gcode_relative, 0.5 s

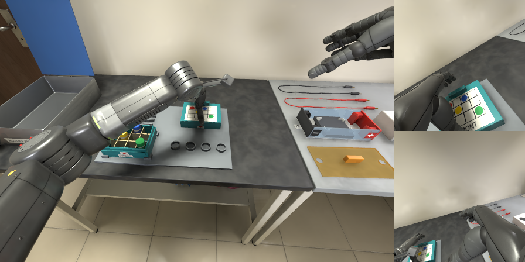R 498 -227 312, 50 55 -67, 81 -58 13, 96, tips 15 -12 123, 21 106 124, 4 106 125, -13 107 122, -28 104 102. L 675 -19 57, 13 -16 -98, -99 4 -13, 96, tips 15 26 115, 21 -121 114, 4 -122 115, -12 -119 114, -28 -114 95. Camera 184 -1 437, 70 0 -71, 0 -100 0

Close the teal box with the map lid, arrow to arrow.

T2 G91 G1 X0.4 Y0.5 Z-20.9 A0.0 B-0.2 C0.0 S96.0
T2 M100 (thumb) 0.1 -4.7 2.5
T2 M100 (index) 0.0 2.5 1.4
T2 M100 (middle) 0.0 1.2 1.2
